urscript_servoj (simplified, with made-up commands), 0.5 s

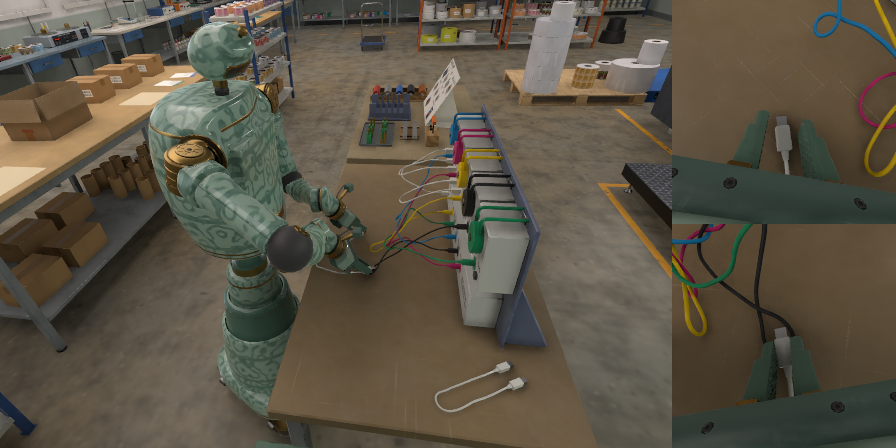R joints 79 32 -124 117 27 -71 120, 425 -90 893, 62 25 -74, 39 -92 2, 15. L joints 13 6 -52 110 19 -138 130, 383 114 901, 52 43 -74, 62 -79 -2, 32. Torso joints 409. Base. Camera 522 -939 1674, -17 79 -58, 98 17 -5
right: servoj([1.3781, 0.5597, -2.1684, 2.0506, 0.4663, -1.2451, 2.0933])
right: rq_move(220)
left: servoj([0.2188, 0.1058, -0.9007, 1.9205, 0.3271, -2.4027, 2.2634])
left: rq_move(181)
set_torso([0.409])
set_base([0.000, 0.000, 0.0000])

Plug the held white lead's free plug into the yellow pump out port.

right: rq_move(255)
left: servoj([0.2259, 0.1358, -0.9277, 1.9255, 0.3318, -2.3576, 2.2501])
left: rq_move(167)
set_base([0.000, 0.000, -0.0002])
